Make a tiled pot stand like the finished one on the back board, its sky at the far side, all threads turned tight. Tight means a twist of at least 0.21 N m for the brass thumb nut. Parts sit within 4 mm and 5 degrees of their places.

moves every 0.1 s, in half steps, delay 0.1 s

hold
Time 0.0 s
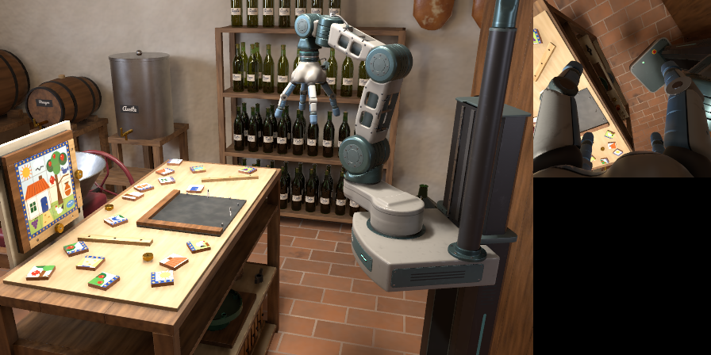C520 R530584629500600500512500401160t500407658i593500658m500593658r407500658e578540580

Ri503500499r497500499
Ri511500495r489500495
Ri518500490r482500490
Ri521500487r479500487
hold
Ri512500491r488500491
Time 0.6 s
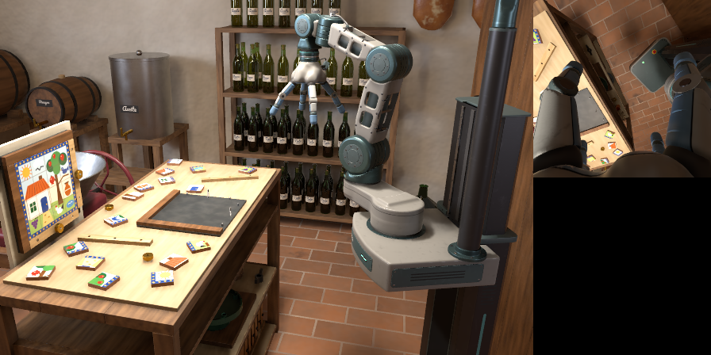C520 R530584629500600500512500401160t500407658i612500647m500593658r388500647e578540580

Ri509500493r491500493
Ri507500494r493500494
hold
B500500497
B499500490
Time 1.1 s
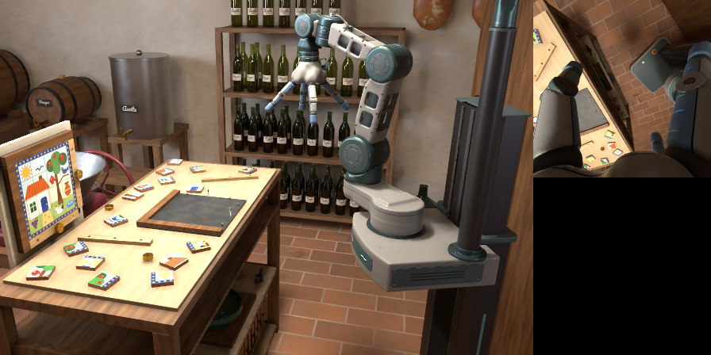C520 R530584629500600500511500401160t500407658i624500638m500593658r376500638e578540580

B497500480
B496500470
B495500461
R502500501 B493500453
B492500446
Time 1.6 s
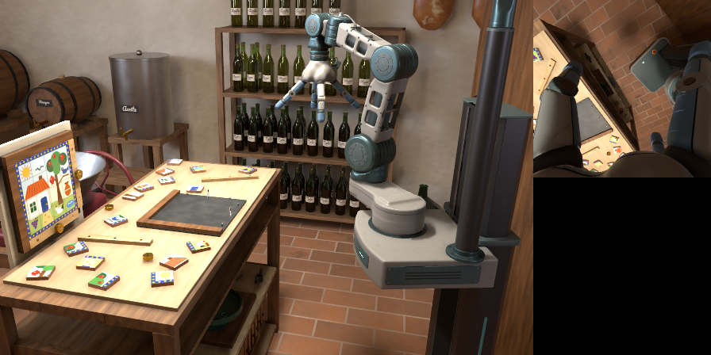C520 R540584636500600500501500400160t500407658i624500638m500593658r376500638e582540582

B491500439
B491501433
B490501428
B490501425
B489501422
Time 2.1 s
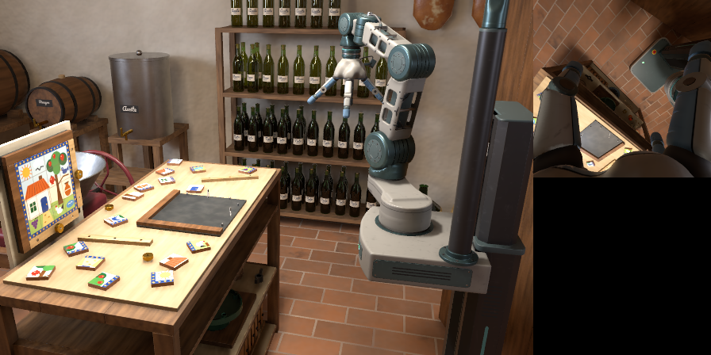C520 R568584649500600500476500403160t500407658i624500638m500593658r376500638e595540585

R500500500 B489501421
B489501421
B489501422
B489501425
B490501429
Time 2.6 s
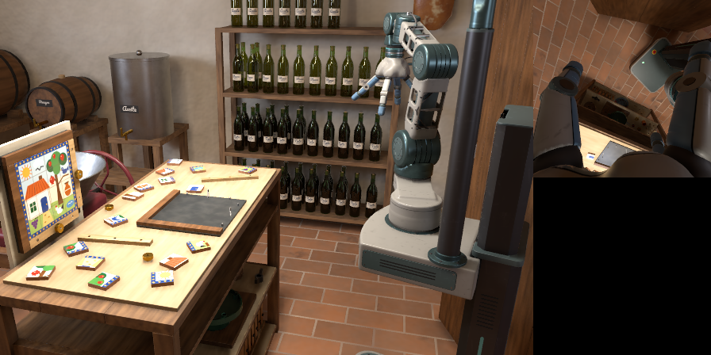C520 R604584654500600500448500415160t500407658i624500638m500593658r376500638e611540586

B491501433
B492501439
B492501446
B493501454
B495500462
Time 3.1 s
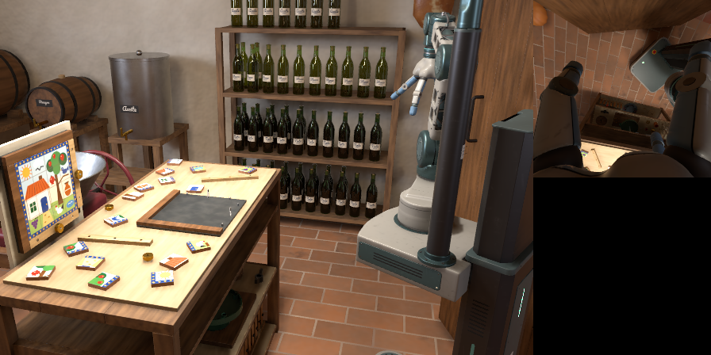C520 R633584650500600500429500429160t500407658i624500638m500593658r376500638e623540582

R497500500 B496500471
B497500480
B499500489
R499500502 B503500493
B511500486
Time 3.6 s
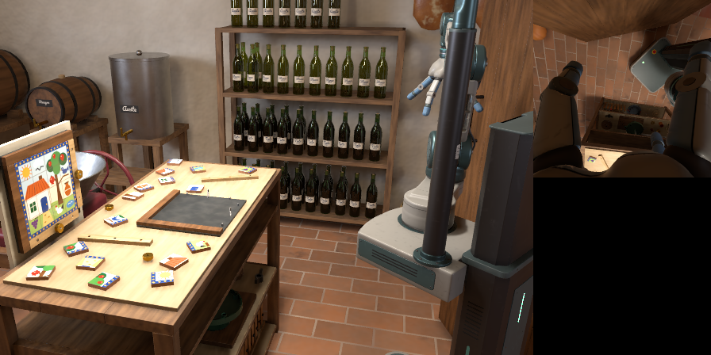C520 R642584647500600500424500436160t500407658i624500638m500593658r376500638e628540580

B522500471
B533499455
R499500502 B542498442
B548497434
R502500501 B552497430
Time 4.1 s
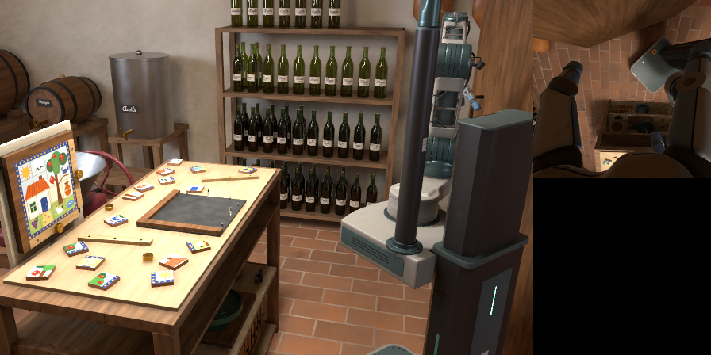C520 R647584656500600500415500448160t500407658i624500638m500593658r376500638e623540590

B553497430
B551497432
B546497438
B539498449
B530498463
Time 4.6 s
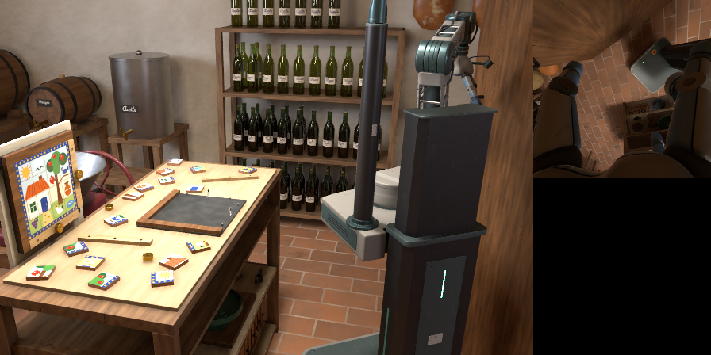C520 R658584669500600500404500471160t500407658i624500638m500593658r376500638e619540610

R498500499 B519499477
hold
B503499506
B505499515
B509500524
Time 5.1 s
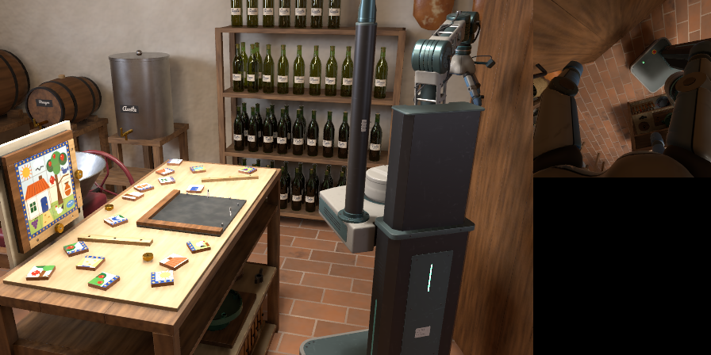C520 R660584672500600500403500476160t500407658i624500638m500593658r376500638e618540618

R496500505 B512500533
B516500540
B519500548
B522501556
B524501563
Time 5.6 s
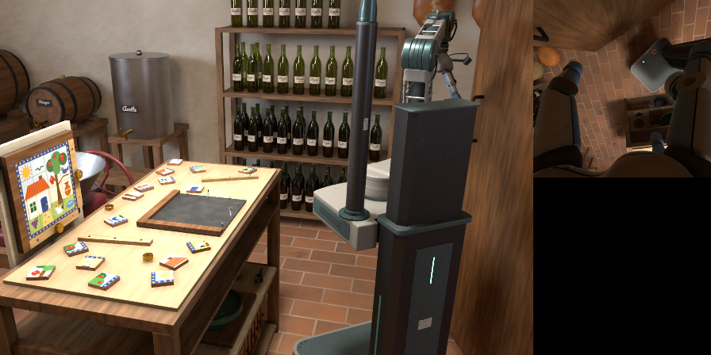C520 R645584690500600500408500462160t500407658i624500638m500593658r376500638e613540628

B527501567
B529502572
R499500502 B530502578
B531502580
B533502581
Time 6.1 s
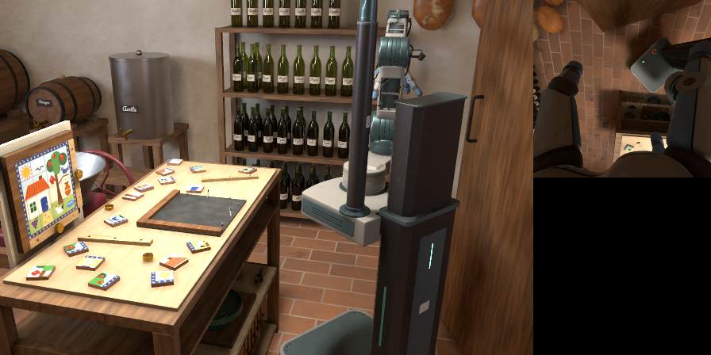C520 R611584714500600500421500438160t500407658i624500638m500593658r376500638e597540645

B533503583
R497500500 B533503583
B532503579
B531502576
B530502573
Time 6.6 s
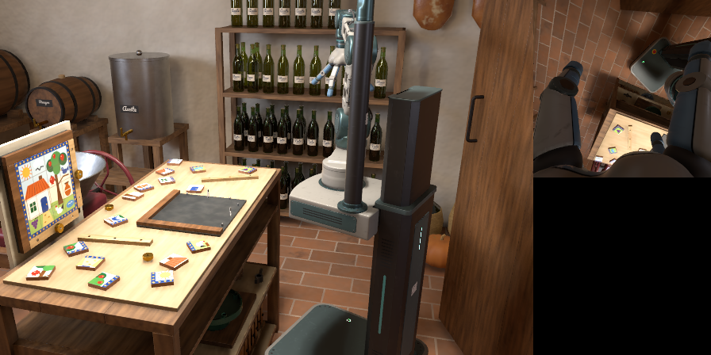C520 R566584730500600500444500417160t500407658i624500638m500593658r376500638e574540660

B528502569
B526502564
B524502558
R503500500 B521502550
B518501542
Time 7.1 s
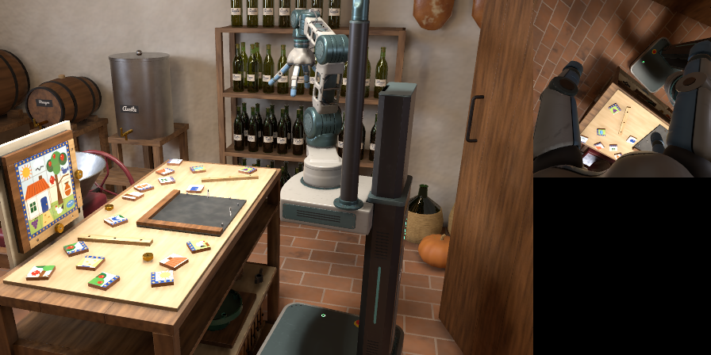C520 R531584732500600500464500407160t500407658i624500638m500593658r376500638e552540666

B514501534
B511501527
B508501519
B504501509
R502500501
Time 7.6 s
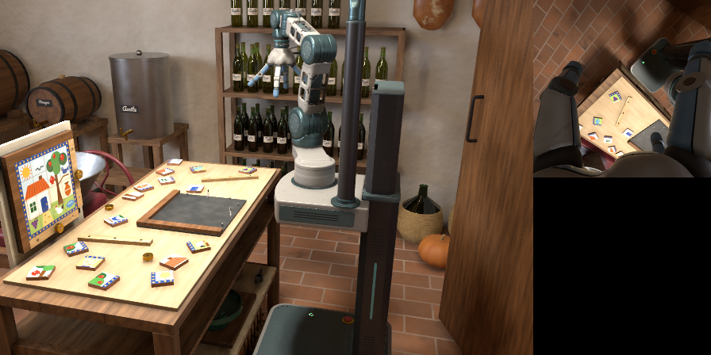C520 R511584730500600500477500403160t500407658i624500638m500593658r376500638e541540667

hold
hold
hold
hold
B500500500
Re515498507
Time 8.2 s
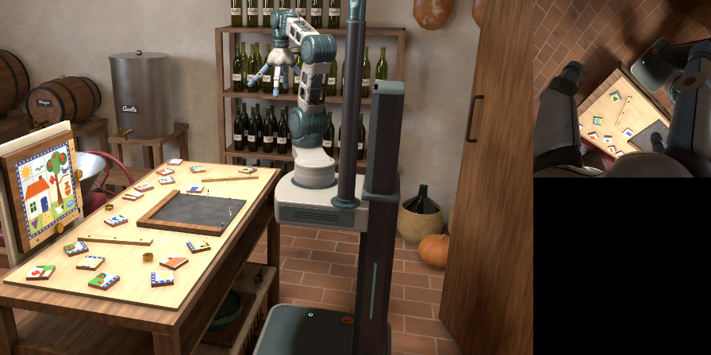C520 R511584730500600500477500403160t500407658i624500638m500593658r376500638e540540667

Re529498515
Re535498517
Re532496517
Re531496516
Re529496518
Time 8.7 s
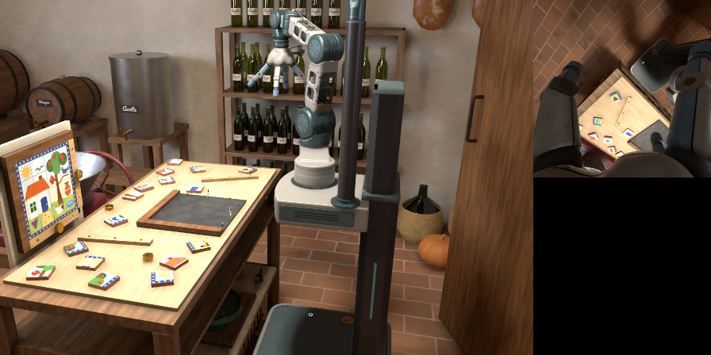C520 R511584730500600500477500403160t500407658i624500638m500593658r376500638e547539671

Re528498517
Re523498516
Re522498514
R497502490t500509500m500491500
R489510469500504500500t500512500m500488500
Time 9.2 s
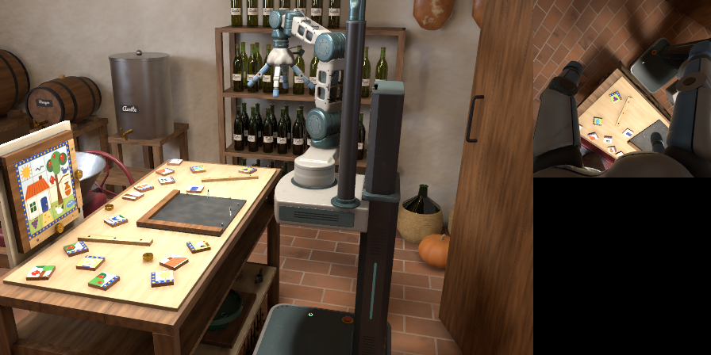C520 R511584730500600500477500403160t500407658i624500638m500593658r376500638e553539675

R475520440500510500500t500511500m500489500
R464528413499514502500t500511499m500490499e537506475
R460532395499516502500t500511500m500490500
R457536386500518500500t500511500m500489500
R454536383500518500500t500512500m500489500
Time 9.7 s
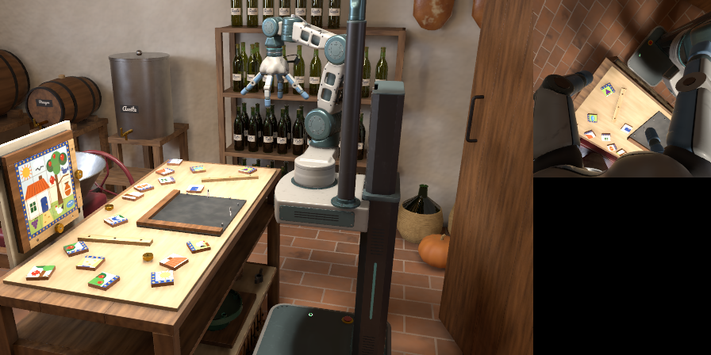C520 R504591709500600501466501406129t500427658i624500638m500575658r376500638e561540670

R453538382497518500500t500511500m500489500
R453540382497518500500t500511500m500489500
R453540382497518500500t500512500m500489500e485510577
R453536382500516500500t500512500m500489500e457502571
R452534379500516500500t500505500m500488500e432502564
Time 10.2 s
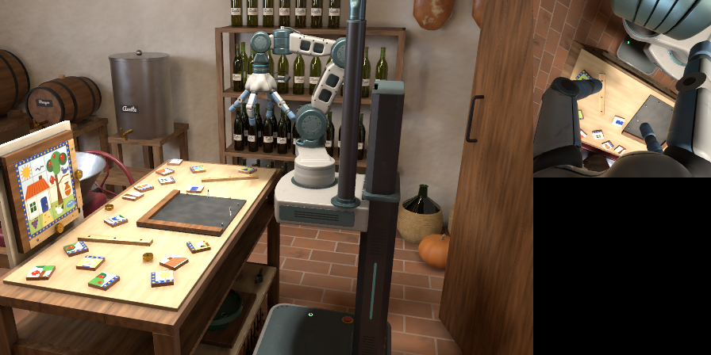C520 R491601678500600500450500413094t500446658i624500638m500558658r376500638e564544679

R452536376499516502500t500504500m500495500
R453538378499518502500m500495500
R452538379497518500500t500505499i499500501m500494499r501500501
R451540381497518500500t500501500i499500500m500498500
R452540379497518500500
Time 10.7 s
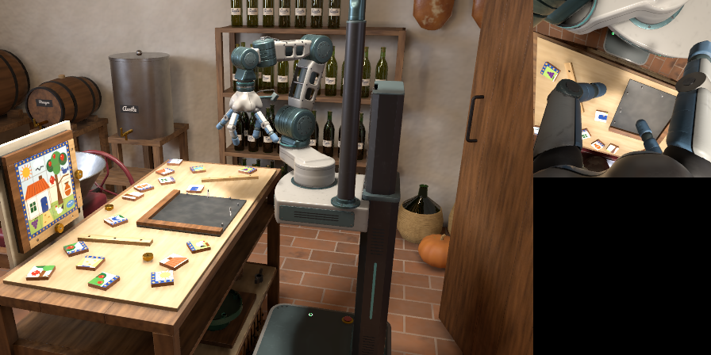C520 R479611647500600501436501423076t500453657i624500638m500548658r376500638e540542689

R453538378497516500500i500500499m500501500
R452538379497518500500t500499500r500500499
R451538381497518500500i499500501
R452538379496518502500i499500502r499500499
R452540379498518503500
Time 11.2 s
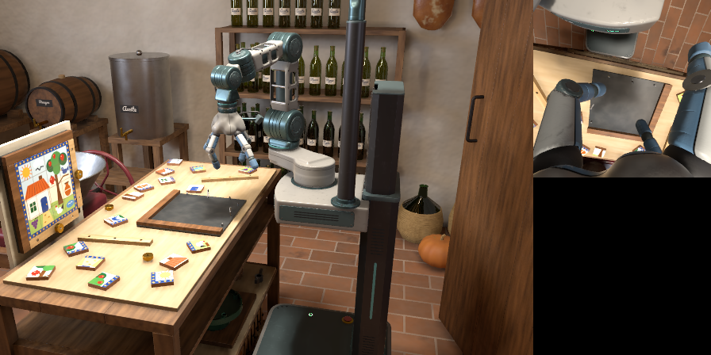C520 R467621615501600501424501435078t500452658i623500638m500549658r377500638e512538671

R452540379499518502500i501500499
R451538378497518500500
R451538378496518502500
R451540381498518503500e440536395
R452540379499518502500e443544395
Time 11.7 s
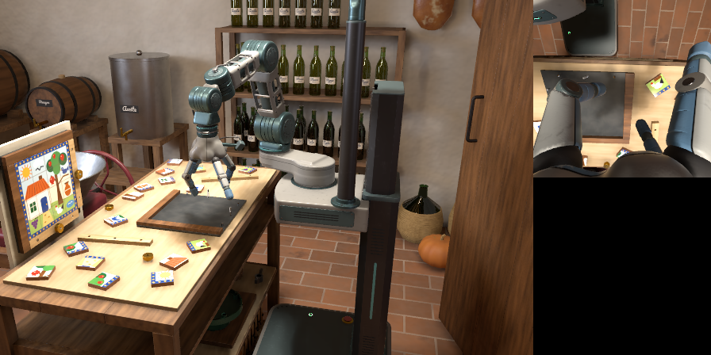C520 R455631583501600501414501448078t500452658i624500638m500549658r376500638e492543644

R452540379499518502500e444552393
R451540378498518503500e448552391
R451540381498518503500
R451540381499518502500
R451540381499518502500
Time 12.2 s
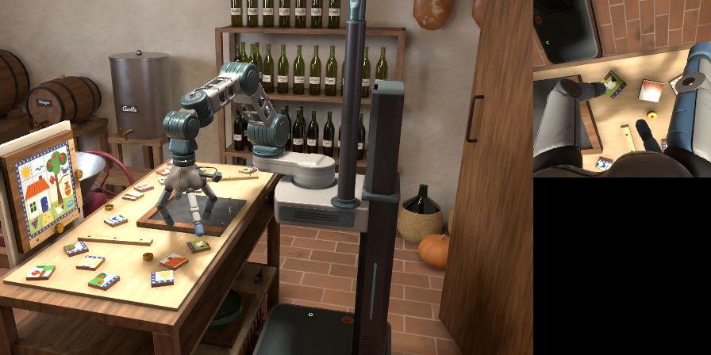C520 R442642552501600501407501463078t500452658i624500638m500549658r376500638e477556615

R453538382498518503500
R457534393498516503500
R463530411497514500500
R472522435497510500500
R480514457498506503500
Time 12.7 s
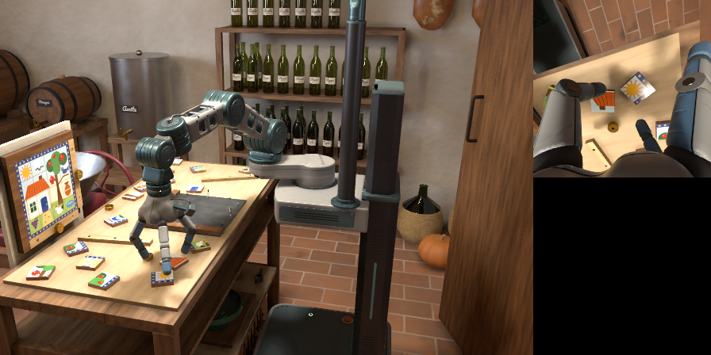C520 R432651525501600501403501477078t500452658i624500638m500549658r376500638e467572587

R490506480
hold
hold
hold
R508532493t500505500m500495500
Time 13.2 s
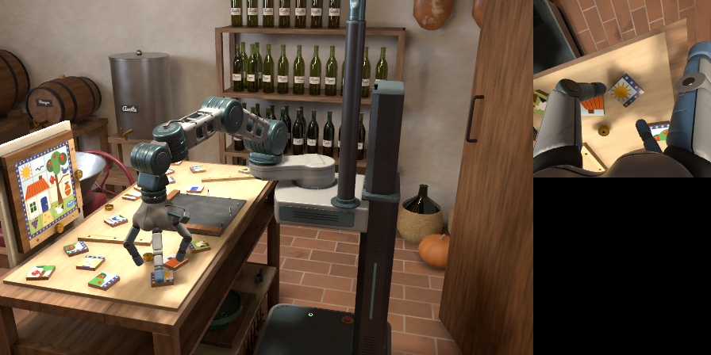C520 R430652521500600500402500479078t500452658i624500638m500549658r376500638e467575582

R514560488
R513560490t500505500m500495500e500532490
R505536496t500505500m500495500e498522496
R500518503t500505500m500495500
R500510500t500505500m500495500
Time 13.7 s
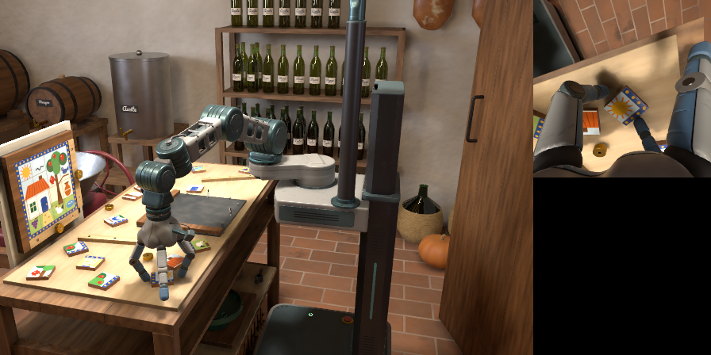C520 R433662519500600500402500479065t500458658i624500638m500542658r376500638e467580580

R497512500t500505500m500495500
Rt500505500m500494500
Rt500505500
Rt500506500m500494500
Rm500494500
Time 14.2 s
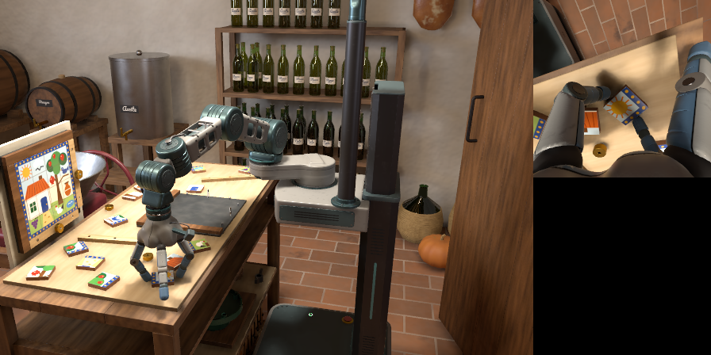C520 R433662519500600500402500479059t500461658i624500638m500540658r376500638e466580580

Rt500506500m500494500
Rt500506500m500493500
Rt500506499m500493499
Rt500502499m500497499
Rt500507497i499500501m500488496r503500503
Rt500509497i503500497m500483494r497500497
Rm500484495r497500497
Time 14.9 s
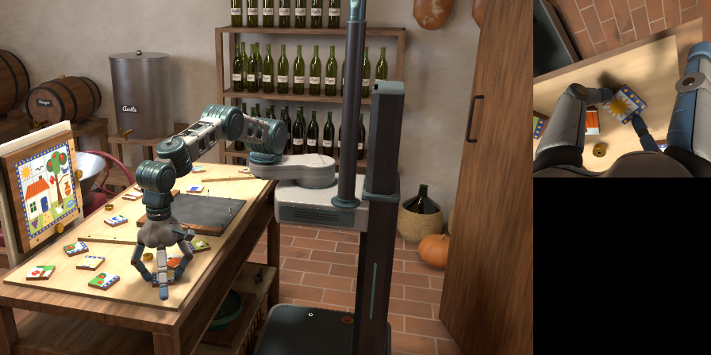C520 R432662519499600499402499479052t500466657i624500638m500537658r376500638e467580580

Rt500508498
Rt500507498i503500497r497500497
Ri503500497
Rm500486496
Ri502500497r499500498
Rr499500498
